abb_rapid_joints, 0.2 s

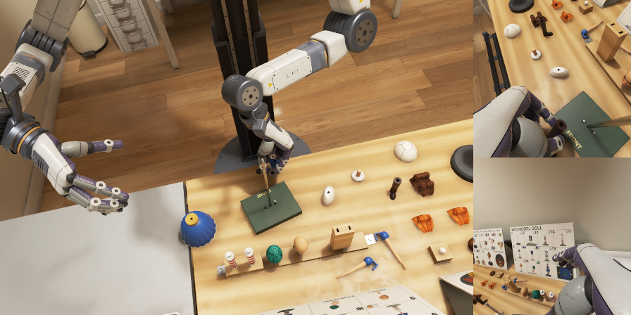R joints -2 46 11 108 94 -64 17, 482 -283 361, -6 81 -58, 100 8 0, 96, tips 15 -12 123, 21 106 124, 4 106 125, -13 107 122, -28 104 102. L joints 14 7 -64 97 -6 -104 159, 385 -9 94, 32 -35 -88, -3 -93 36, 6, tips 16 -32 124, 15 -60 126, 6 -45 63, -10 -43 57, -22 -42 51. Torso joints 866. Base. Camera 855 -56 861, -57 -3 -82, 16 97 -15
T_ROB_R: MoveAbsJ [-1.6,46.3,11.0,107.5,94.4,-64.0,17.1], vmax, fine, tool0;
T_ROB_R: g_MoveTo 96.0;
T_ROB_R: Set_thumb [15.0,-12.0,123.1];
T_ROB_R: Set_index [21.1,105.6,124.2];
T_ROB_R: Set_middle [4.0,106.3,125.3];
T_ROB_R: Set_ring [-12.5,106.7,121.6];
T_ROB_R: Set_little [-28.1,104.4,102.2];
T_ROB_L: MoveAbsJ [14.5,6.9,-63.7,96.6,-6.2,-104.1,158.5], vmax, fine, tool0;
T_ROB_L: g_MoveTo 5.7;
T_ROB_L: Set_thumb [15.5,-31.7,124.3];
T_ROB_L: Set_index [15.5,-60.1,125.9];
T_ROB_L: Set_middle [6.3,-44.8,63.4];
T_ROB_L: Set_ring [-10.1,-42.6,56.6];
T_ROB_L: Set_little [-22.1,-41.6,51.4];
Set_torso [866.2];
Set_base [0.0,0.0,0.0];

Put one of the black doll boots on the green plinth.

T_ROB_R: MoveAbsJ [-1.7,46.3,11.0,107.5,94.4,-64.0,17.1], vmax, fine, tool0;
T_ROB_R: Set_thumb [14.9,-12.0,123.1];
T_ROB_R: Set_ring [-12.6,106.7,121.6];
T_ROB_L: MoveAbsJ [15.9,9.5,-68.6,99.5,-9.6,-101.1,154.9], vmax, fine, tool0;
T_ROB_L: g_MoveTo 0.0;
T_ROB_L: Set_thumb [16.5,-40.3,121.9];
T_ROB_L: Set_index [16.5,-51.4,123.1];
T_ROB_L: Set_middle [6.3,-44.9,63.6];
T_ROB_L: Set_ring [-10.6,-42.6,57.0];
T_ROB_L: Set_little [-21.3,-41.3,50.8];
Set_base [0.0,0.1,0.0];
